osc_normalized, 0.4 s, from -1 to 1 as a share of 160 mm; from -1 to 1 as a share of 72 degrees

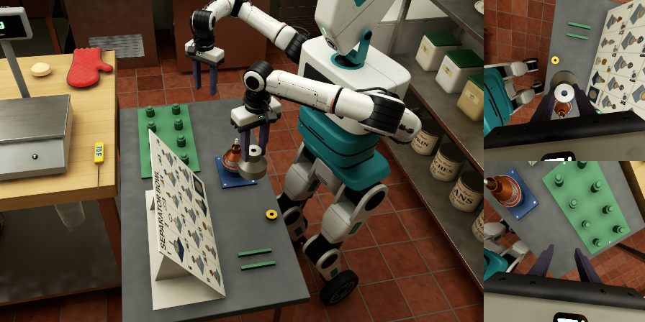R 381 -338 1062, 0 0 -100, 45 -90 0, 54. L 445 69 1112, 0 1 -100, 100 -2 0, 45. Base. Camera 967 785 1953, -40 -59 -70, -85 53 4

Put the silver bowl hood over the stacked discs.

[0.000, 0.000, 0.000, 0.000, 0.000, 0.000, 0.16, -0.142, -0.577, 0.079, 0.000, 0.000, 0.000, 0.46, 0.000, 0.000, 0.000]
